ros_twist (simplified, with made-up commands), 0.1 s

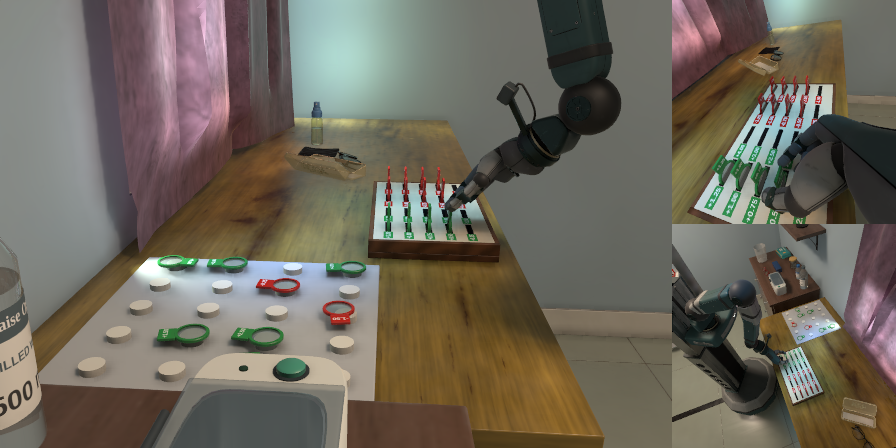R 463 -14 72, 53 52 -67, 47 -84 -28, 17, tips 15 24 124, 16 70 126, 6 43 74. Base. Camera 85 833 354, 54 -77 -33, -82 -58 0

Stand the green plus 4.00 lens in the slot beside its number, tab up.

twist: {linear: {x: 0.003, y: -0.005, z: 0.086}, angular: {x: 0.00, y: 0.00, z: -0.03}}
gripper: {position: 0.017}
thumb: {thumb_x: 0.000, thumb_y: 0.000, thumb_z: 0.000}
index: {index_x: 0.000, index_y: 0.000, index_z: 0.000}
middle: {middle_x: 0.000, middle_y: 0.000, middle_z: 0.000}
cmd_vel: {linear: {x: 0.000, y: 0.000}, angular: {z: 0.00}}
